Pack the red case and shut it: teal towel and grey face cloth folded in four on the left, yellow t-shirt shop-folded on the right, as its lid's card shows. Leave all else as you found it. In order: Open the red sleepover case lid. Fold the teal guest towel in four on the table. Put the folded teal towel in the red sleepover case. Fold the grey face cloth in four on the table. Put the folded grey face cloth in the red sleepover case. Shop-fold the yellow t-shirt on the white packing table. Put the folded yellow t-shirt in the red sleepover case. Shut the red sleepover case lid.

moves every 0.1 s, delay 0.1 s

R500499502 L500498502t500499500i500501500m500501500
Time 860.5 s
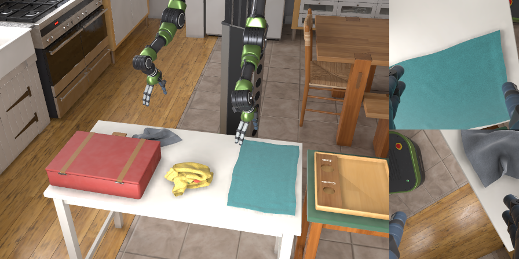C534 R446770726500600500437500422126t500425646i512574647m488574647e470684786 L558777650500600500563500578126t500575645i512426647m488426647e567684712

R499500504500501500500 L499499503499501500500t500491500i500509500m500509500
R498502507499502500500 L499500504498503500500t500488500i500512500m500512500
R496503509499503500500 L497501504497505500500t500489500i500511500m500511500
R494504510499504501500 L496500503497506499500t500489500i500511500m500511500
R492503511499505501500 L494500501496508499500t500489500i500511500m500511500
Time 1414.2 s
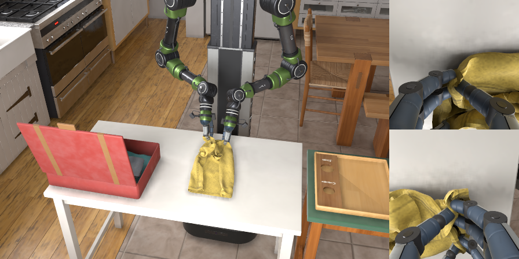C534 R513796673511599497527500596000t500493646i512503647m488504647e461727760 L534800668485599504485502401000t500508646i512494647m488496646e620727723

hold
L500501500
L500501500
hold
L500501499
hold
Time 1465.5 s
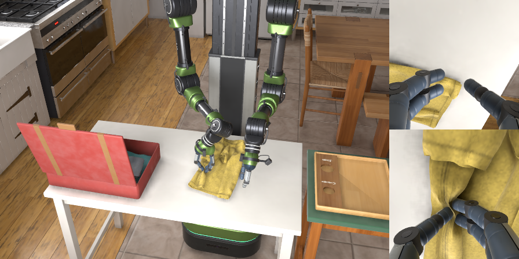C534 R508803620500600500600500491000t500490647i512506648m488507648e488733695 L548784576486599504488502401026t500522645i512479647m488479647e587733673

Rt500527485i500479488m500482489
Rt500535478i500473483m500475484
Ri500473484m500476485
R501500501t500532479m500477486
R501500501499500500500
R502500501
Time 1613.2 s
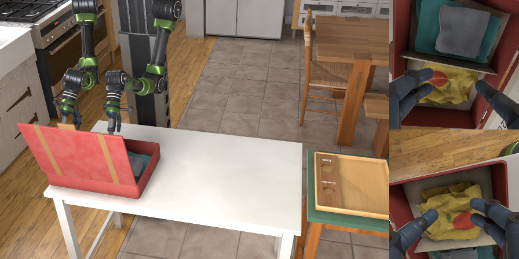C534 R357761642495600495534506594042t500470646i512529647m488529646e360742740 L409756626493599488493488401056t500537645i512465647m488464646e445744720

R500471501e500473498 L500471501e499473498
R500465501e500469497 L500465501e499469497
R500464501e500468497 L500464501e499468497
R500466501e500468497 L500466501e499468497
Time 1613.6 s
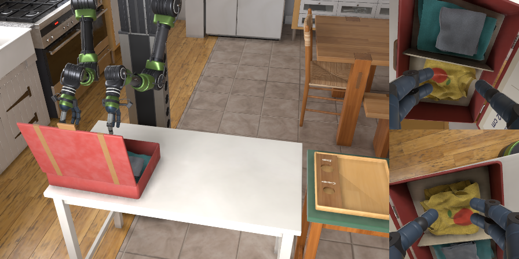C534 R357753642495600495534506594042t500470646i512529647m488529646e360734740 L409748626493599488493487401056t500537645i512465647m488464646e444736720

R500469501e500469498 L500469501e500469498
R500469501e500469499 L500469502e500469499
R500469501e500469499 L500469502e500469499
R500469501e500469499 L500469502e500469499
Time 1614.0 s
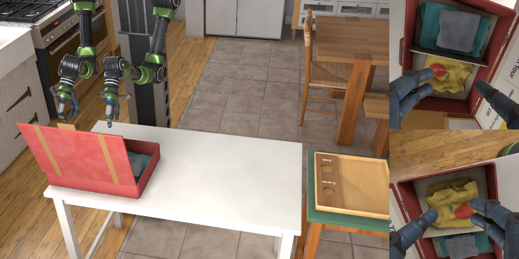C534 R357743642495600495534506594042t500470646i512529647m488529646e360725740 L408738626493599488493488401056t500537645i512465647m488464646e444726720

R500469502e500469499 L500469501e500469499
R500472502e500470500 L500472501e500470500
R500477501e499472501 L500477501e501472501
Re499480501 L500485501e501480501
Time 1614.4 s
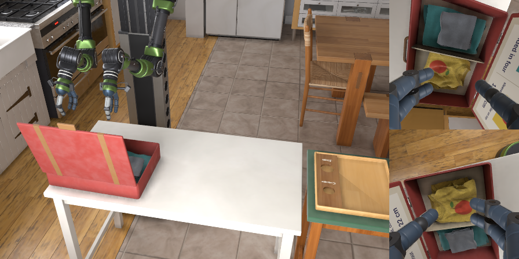C534 R357735642495600495534506594042t500470646i512529647m488529646e360718740 L408730626493599488493488401056t500537645i512465647m488464646e444719720

R500492501
hold
hold
hold
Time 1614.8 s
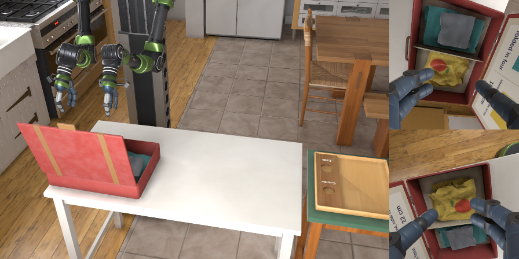C534 R357732642495600495534506594042t500470646i512529647m488529646e360713740 L408727626493599488493488401056t500537645i512465647m488464646e445715720

R499499504 L499496499499500500500t500497500i500503500m500503500
R498499509499501500500 L498493497497500499500t500495500i500505500m500505500
R496499515499502500500 L495488494495501499500t500495500i500505500m500505500
R495499520499503499500 L492484490494501498500i500503500m500502500
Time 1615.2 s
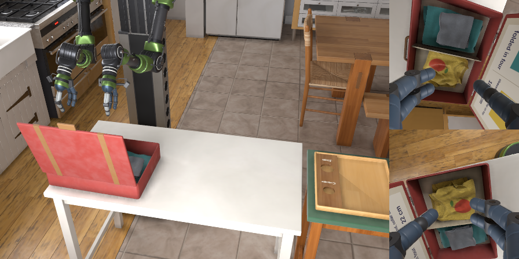C534 R357732644495600494535507594042t500470646i512529647m488529646e360714742 L408725625494599486492486401048t500533645i512468647m488468647e444714720

R493500526500504499500 L490480486492502498500t500487497i500510498m500510498
R491500531500504499500 L488477483491502497500t500496499i500504499m500503499
R490501535500505499500 L486476480490502497500t500502500i500499500m500500501
R489501537499505499500 L485475478489502497500m500497501
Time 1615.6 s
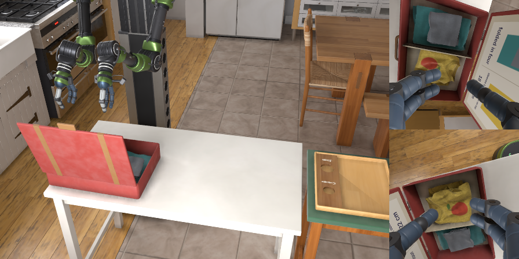C534 R355732652496600494539507592042t500470646i512529647m488529646e359718748 L405719620496597478490478403038t500528644i512473646m488472646e441712717

R489502538499505499500 L485476477489502497500
R489502539500505499500 L485477477489502497500t500501501
R489502539500505500500 L485479477489502498500
R489502539500505500500 L485480476490502498500
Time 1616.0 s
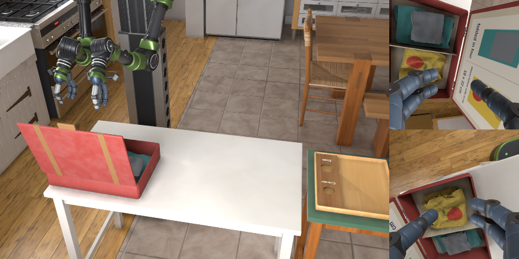C534 R352732662497600493543507590042t500470646i512529647m488529646e358721755 L401713613498595469487469406044t500531645i512471646m488470647e439710714

R489502538500505500500 L485482476490501498500
R489502538500505499500 L485484475490501498500
R488503538500505499500 L485485475491501498500
R488503538500505499500 L485486475491501498500
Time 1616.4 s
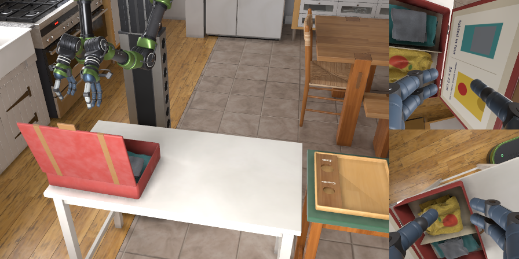C534 R348733673497600493548508588042t500470646i512529647m488529646e357724765 L396708605500591459485460410043t500531646i512471646m488470647e435706711

R488504538500505499500 L485486474491502498500
R489504537500505499500 L484487474491502498500
R489504537500505499500 L484488474492502498500
R488505537500505499500 L484489474492501498500
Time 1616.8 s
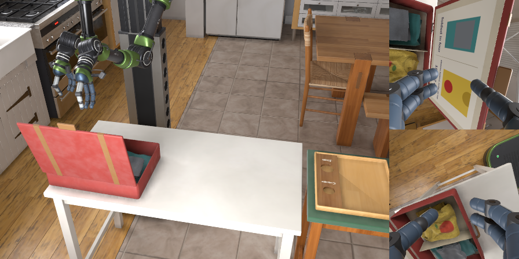C534 R344735686498600493553507585042t500470646i512529647m488529646e356727778 L391704596501587451483452414043t500531646i512471646m488470647e432701707

R488505537500505500500 L485490474492501498500
R488505537500505500500 L485491474492501498500
R489504533500505500500 L486493476
R491504529500504499500 L488494479495501499500
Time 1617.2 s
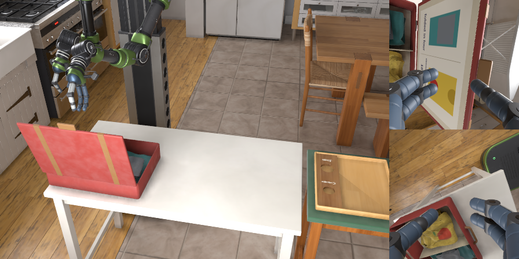C534 R341736695498600493557507582042t500470646i512529647m488529646e356727786 L386701589502583445481446418043t500531646i512471646m488470647e429697704

R493503523 L491496483496501499500
R495503518500502500500 L494497487
L497498492497501500500
R499500506500501500500
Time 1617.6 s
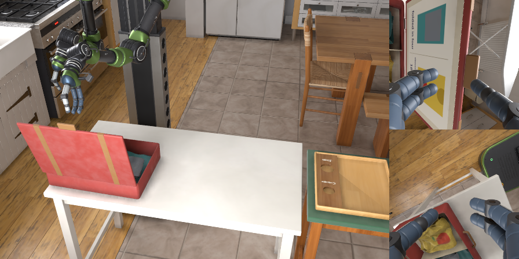C534 R338737702498600493559507580042t500470646i512529647m488529646e357727794 L383700583503581442480444420043t500531646i512471646m488470647e427693701

hold
hold
L501499501500500500500
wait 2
L500499500
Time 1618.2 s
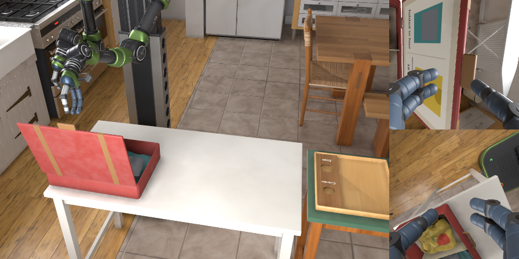C534 R338737703499600493560507580042t500470646i512529647m488529646e357727795 L383700582503581441479443421043t500531646i512471646m488470647e427693700

L500499498
L500499496
L501499493
L500499491
L500500488
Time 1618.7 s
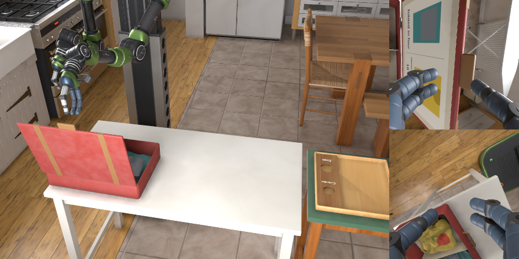C534 R338737703499600493560507580042t500470646i512529647m488529646e357727795 L383700581503581441479443421043t500531646i512471646m488470647e426691699

L499500487
L499501487
L498500487
L498501487
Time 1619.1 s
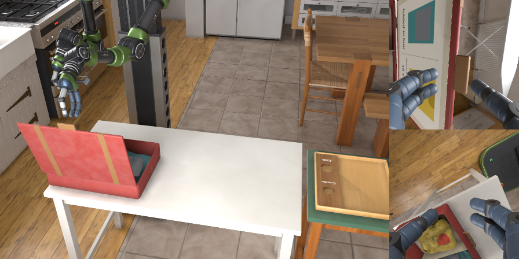C534 R338738703499600493560507580042t500470646i512529647m488529646e357727795 L382701577503581441479443421043t500531646i512471646m488470647e426688697

L498502487
L498502487500500500500
L498504487
L497504487
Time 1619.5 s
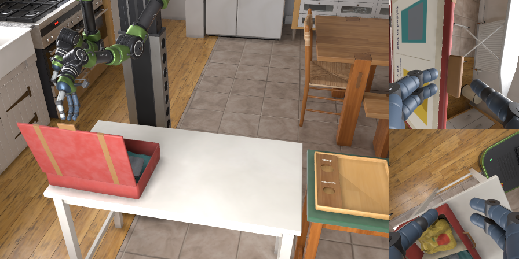C534 R338738703499600493560507580042t500470646i512529647m488529646e357727795 L381701572503581441479443421043t500531646i512471646m488470647e425682693

L498507489
L498508491
L500511495
L500512498
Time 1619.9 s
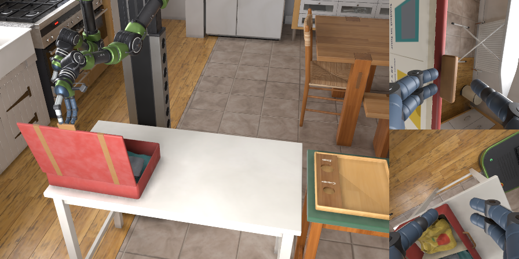C534 R338738703499600493560507580042t500470646i512529647m488529646e357727795 L380704568503581441479443421043t500531646i512471646m488470647e424679691

L501514501
L501514503
L502513504
L502511504
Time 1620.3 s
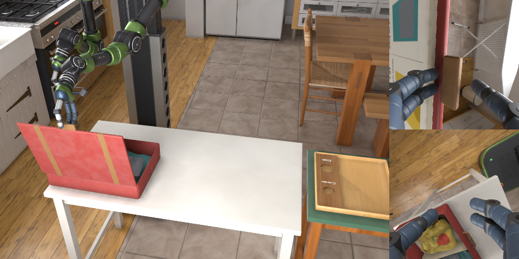C534 R338737703499600493560507580042t500470646i512529647m488529646e357727795 L380708568503581441479443421043t500531646i512471646m488470647e424678691

L502508504
L502505503
hold
hold
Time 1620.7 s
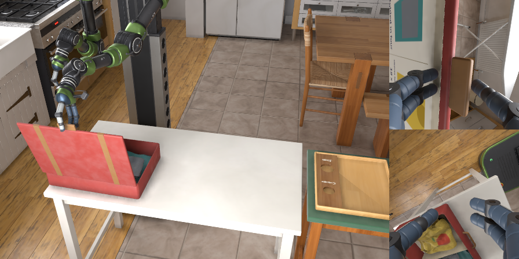C534 R338738703499600493560507580042t500470646i512529647m488529646e357727795 L380711568503581441479443421043t500531646i512471646m488470647e424680691

L501500502
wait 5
L502498502
hold
hold
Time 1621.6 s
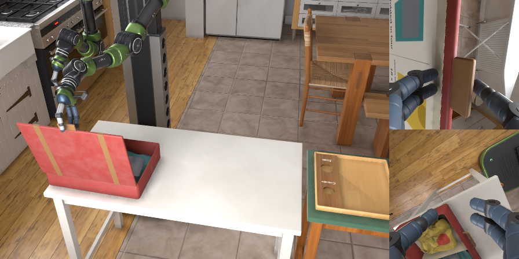C534 R338737703499600493560507580042t500470646i512529647m488529646e357727795 L380711568503581441479443421043t500531646i512471646m488470647e424680692

L502499502
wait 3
L502498504t500495500i500504500m500504500
L502497506m500505500
L503496510t500495500i500504500m500505500
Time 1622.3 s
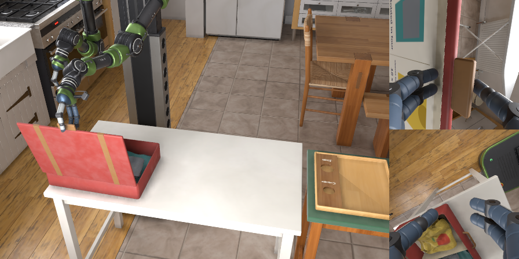C534 R338738703499600493560507580042t500470646i512529647m488529646e357727795 L381711569503581441479443421039t500529646i512472646m488472646e425681692

L504494513499500501500t500496499
L505494517t500489496i500507498m500507498
L506494521498500501500t500484494i500512497m500511497
L507494523t500502501i500500501m500499501
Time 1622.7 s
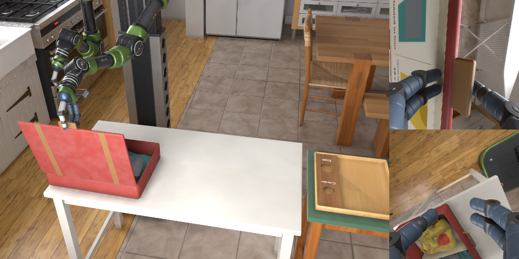C534 R338738703499600493560507580042t500470646i512529647m488529646e357727795 L382710572502580441480442421026t500521644i512478645m488478646e426687696

L507494524498500500500t500506503
L507495524t500508503i500494502
R501500501 L507496525498499500500t500505501i500498500m500499500
L507496525i500499500
